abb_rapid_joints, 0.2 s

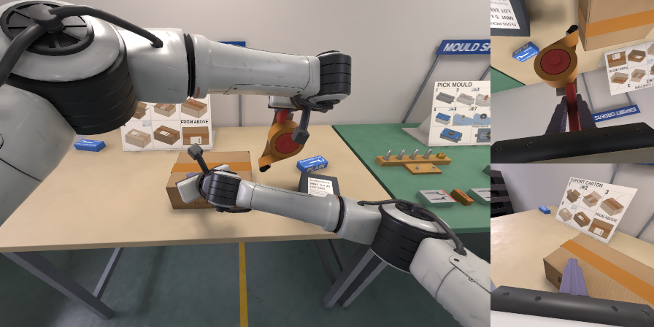R joints 68 1 -84 81 -158 50 57, 590 201 971, 67 54 -51, 63 -78 0, 0. L joints 114 -10 -111 62 -117 71 -96, 689 -66 1158, 85 12 -51, -10 99 8, 22. Torso joints 389. Base. Head 4 38. Camera 156 4 1371, 79 5 -61, 7 -100 0
T_ROB_R: MoveAbsJ [68.5,1.1,-84.1,81.0,-158.0,49.8,56.8], vmax, fine, tool0;
T_ROB_R: g_MoveTo 0.0;
T_ROB_L: MoveAbsJ [113.7,-10.5,-110.8,61.5,-117.5,70.9,-95.8], vmax, fine, tool0;
T_ROB_L: g_MoveTo 21.8;
Set_torso [389.0];
Set_base [0.0,0.0,0.0];
Set_head [3.9,37.9];

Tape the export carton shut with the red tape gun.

T_ROB_R: MoveAbsJ [68.4,0.9,-84.4,80.3,-156.8,49.8,56.4], vmax, fine, tool0;
T_ROB_L: MoveAbsJ [113.6,-10.2,-110.6,61.3,-117.2,70.8,-96.2], vmax, fine, tool0;
T_ROB_L: g_MoveTo 0.5;
Set_head [3.9,37.8];
